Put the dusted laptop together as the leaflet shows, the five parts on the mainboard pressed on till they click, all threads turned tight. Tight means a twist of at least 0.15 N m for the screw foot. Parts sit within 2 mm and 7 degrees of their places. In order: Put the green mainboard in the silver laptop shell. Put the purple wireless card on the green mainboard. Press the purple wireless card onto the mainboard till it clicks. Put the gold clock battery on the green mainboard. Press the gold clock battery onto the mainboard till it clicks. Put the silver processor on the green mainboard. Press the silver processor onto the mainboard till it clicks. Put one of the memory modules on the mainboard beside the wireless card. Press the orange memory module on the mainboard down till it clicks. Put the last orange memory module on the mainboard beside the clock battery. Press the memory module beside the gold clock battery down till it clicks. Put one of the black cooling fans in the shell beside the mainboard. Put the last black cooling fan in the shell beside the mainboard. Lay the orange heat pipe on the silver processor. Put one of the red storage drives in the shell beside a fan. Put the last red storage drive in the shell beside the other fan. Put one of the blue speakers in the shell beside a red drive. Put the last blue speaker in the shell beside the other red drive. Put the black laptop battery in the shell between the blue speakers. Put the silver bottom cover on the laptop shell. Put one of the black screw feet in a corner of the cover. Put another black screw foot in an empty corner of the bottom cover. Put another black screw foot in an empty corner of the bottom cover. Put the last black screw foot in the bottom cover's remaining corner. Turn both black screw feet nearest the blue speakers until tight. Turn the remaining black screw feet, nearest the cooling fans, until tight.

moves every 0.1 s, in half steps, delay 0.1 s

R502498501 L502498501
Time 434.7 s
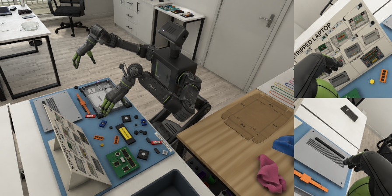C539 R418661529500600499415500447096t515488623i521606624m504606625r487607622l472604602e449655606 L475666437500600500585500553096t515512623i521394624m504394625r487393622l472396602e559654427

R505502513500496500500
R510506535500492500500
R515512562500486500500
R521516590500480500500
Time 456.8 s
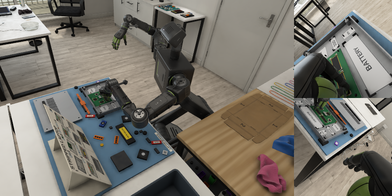C539 R463680643500600500441500419096t515488623i521606624m504606625r487607622l472604602e540664675 L452724524498600501554502416000t510456622i517451624m506457570r490460562l479460556e508687441

Lm500500497r500500497l500500498
Lm500500497l500500498
L502518491t508475489m500500497r500499497l500500498
L502504491i505525487m500500497l500499498
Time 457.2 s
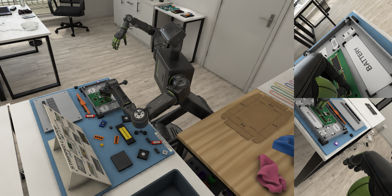C539 R463680643500600500441500419096t515488623i521606624m504606625r487607622l472604602e540665675 L452724524498600502554503416000t509456622i517452624m506456566r490460559l479460554e508687440

L501492494t508475489i505526486m500499498l500499498
L501480496t509475489m500499498r499499499e494480499
L502476500m500499499
L502486500t507509504i498487505m500501503r499500503l500501502
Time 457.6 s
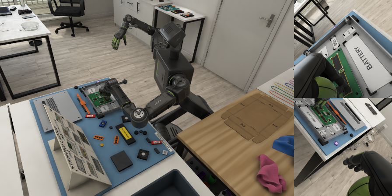C539 R462680643500600500441500419096t515488623i521606624m504606625r487607622l472604602e540665675 L452723523499600501554501416000t509449620i519462620m506455563r490459556l478458551e508685440

Lt506510504m500501506r500501506l501502505
Lt509482491i503515491m500501507r500501506l501502505
Lt509487495i502511495m500500499r500499499l500499499
Lt507496499i501502500m500500497r500499497l501499498
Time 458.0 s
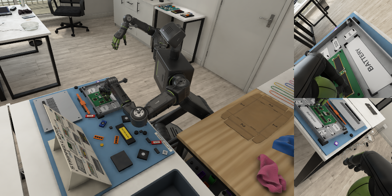C539 R462680643500600500441500419096t515488623i521606624m504606625r487607622l472604602e540665675 L453721523499600500554501416000t508450621i519460621m506456568r490459561l479460555e507684440

Lt505509504i499487504
L500500500t505509505m500501502r500500501l501501501
Lt505504503i500494502m500501504r500501504l500501503
Lr500501503l500501502
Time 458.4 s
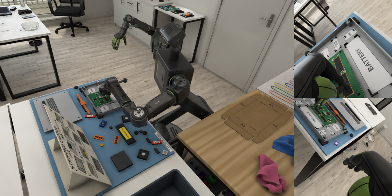C539 R463680643500600500441500419096t515488623i521606624m504606625r487607622l472604602e540665675 L452721524499600500554501416000t508451622i519458621m506456566r490458559l479459554e507684440

L500498498t505503501m500500501r500500501l500500501
hold
L501494498t504503501i501495502
L504474493t504509502i501491503m500500502r500500501
L512454481500498500500t503518503i500481505m500501503r500500502l500500502
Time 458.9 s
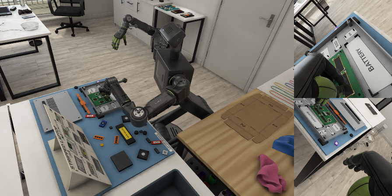C539 R462680643500600500441500419096t515488623i521606624m504606625r487607622l472604602e540665675 L452721524499600500554501416000t509451622i520458622m506456568r490459561l479460556e507684440

L530446452500492500500t503525503i499474504m500501504r500502503l500501504
L549448419500488500500i499477502m500500504r500501503l501501503
L562454397500486500500i498488499r500500502l500500502
L571462389500484500500t501504500m500499502r500500502
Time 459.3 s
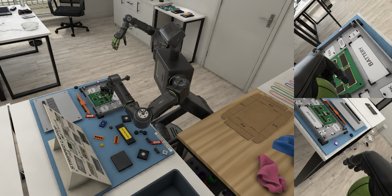C539 R462680643500600500441500419096t515488623i521606624m504606625r487607622l472604602e540665675 L458711514499600500558501419012t512472625i519434626m506457572r490460564l478461559e514679432

L572468385500484498500r500500501e612476427
L572468385500484498500t501500500i498500500
L570466385500484498500t501500500l501500500
L572468385500484498500t501500500
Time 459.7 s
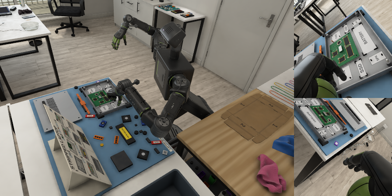C539 R463680643500600500441500419096t515488623i521606624m504606625r487607622l472604602e540665675 L475702486499600500569501427018t513476625i517430625m506456574r490460566l478461559e544674413

L572468385500486498500t501500500i499501500
L572468385500486498500t501500500
L570468385500484498500t502500500i499501500
L569468383501484498500
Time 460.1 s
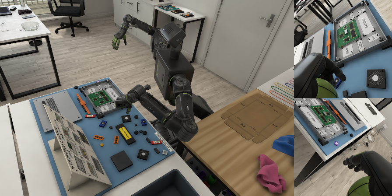C539 R463680643500600500441500419096t515488623i521606624m504606625r487607622l472604602e540665675 L488696465499600500575501434018t514476625i516430625m506456574r490460566l479461559e567670410

L567468384501484498500
L568468386500484498500
L568468386500484500500e584488527
L568468388500484500500e566498526
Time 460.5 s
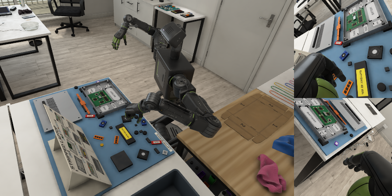C539 R463680643500600500441500419096t515488623i521606624m504606625r487607622l472604602e540665675 L503689440500600500583501444018t515476625i515430625m506456574r490460566l479461559e592664413

L565470392500486498500e548498522
L557472402500486498500
L542480424500490498500
L527486450500494498500
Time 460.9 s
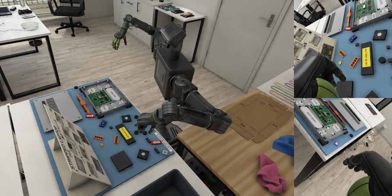C539 R463680643500600500441500419096t515488623i521606624m504606625r487607622l472604602e540665675 L517683416499600501589501454018t515476625i515430625m506456574r490460566l479461559e604663419

L513492474498496499500
hold
L498500500500500498500
hold
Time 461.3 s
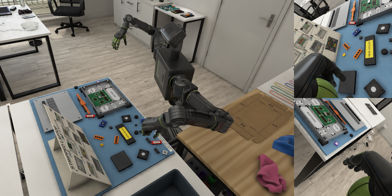C539 R463680643500600500441500419096t515488623i521606624m504606625r487607622l472604602e540665675 L521681409499600500590501457018t515476625i515430625m506456574r490460566l479461559e605663419

hold
Ri499500500m500493500r500499500
Ri497500500m500467494r500480501l501492504
Ri495500500m501444473r501448487l503463506
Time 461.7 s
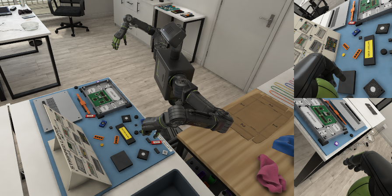C539 R463680643500600500441500419096t515488623i521606624m504602625r487606622l472604602e540665675 L521681410500600500590500457018t515476625i515430625m506456574r490460566l479461559e605663419

Ri495500500m502448457r502437457l507439486 L498500499
Rm502471460r502457447l506445457
Rm501491477r502485460l505473453
Rm501498491r501498486
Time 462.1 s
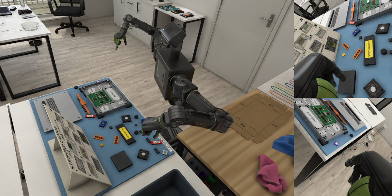C539 R463680643500600500441500419072t515488623i515605624m506544582r489540576l479538578e540665675 L521681410500600500590500457018t515476625i515430625m506456574r490460566l479461559e605663419

Rm500500494r500500498l500501493
Rm500500496r500500498l500500498
Rr500500498l500500498
Rr500500498l500500498
R498500499t500503501i500494501r500500498
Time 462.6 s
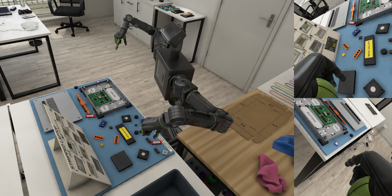C539 R463680643500600500441500419072t515488623i515605624m506543574r490540568l479539560e540665675 L521681410500600500590500457018t515476625i515430625m506456574r490460566l479461559e605663419

R488508484t500512501i500483498
R478518466500498500500i500483497
R462530441t500512500i500485489
R448542418500498500500t500509496i501487485
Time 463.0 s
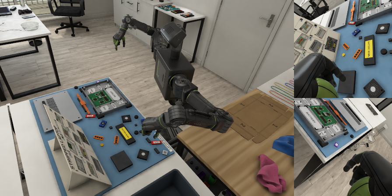C539 R460683638500600500442500419052t515499624i515588622m506543574r490540566l479539560e538664675 L521681410500600500590500457018t515476625i515430625m506456574r490460566l479461559e605663419

R439548405500496500500t500511490i501489488
R436552400t500512483i501491493
R435554398500496500500t500510485i500498498
R435552396499496502500t501510491i501497499
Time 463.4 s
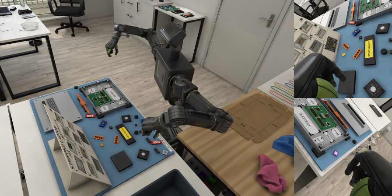C539 R446693617500600500444500417030t516513612i516574608m506543574r490540566l479539560e523665673 L521681409500600500590500457018t515476625i515430625m506456574r490460566l479461559e605663419

R435552396499496502500t499500502i500496499m500500499r500501499l500500499
R435554398t500500501i500498500m500501500r500501500l501500500
R434554400500498502500t500501499m500501500
R436556402500496502500t501505497i500499500m500500498r500500498l500501498e415524442
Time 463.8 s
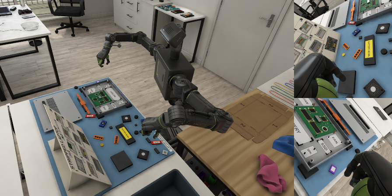C539 R432705595500600500446500416025t516517609i517571607m506544574r490541566l479539559e502670665 L521681409500600500590500457018t515476625i515430625m506456574r490460566l479461559e605663419

R449568422t501502498i500501500m500499500r500499500l499500500
R465578449499498502500t500501499i500499500l499500500
R481574474t500501500i500501500r500500501l500500501
R492558492
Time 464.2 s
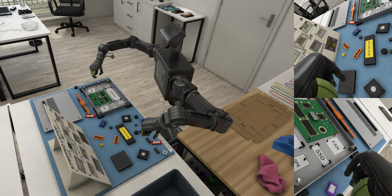C539 R422721580500600499448499414022t516520606i517571607m506543574r490540566l478539559e488676654 L521681409500600500590500457018t515476625i515430625m506456574r490460566l479461559e605663419

R498532500
hold
hold
hold
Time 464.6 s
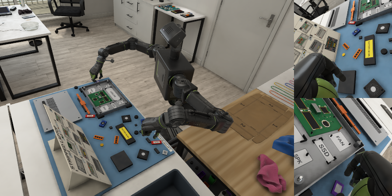C539 R422726579499600499448499415021t516522607i517572607m506543574r490540566l478539559e487679653 L521681409500600500590500457018t515476625i515430625m506456574r490460566l479461559e605663419

hold
R499500502
R497500505
hold
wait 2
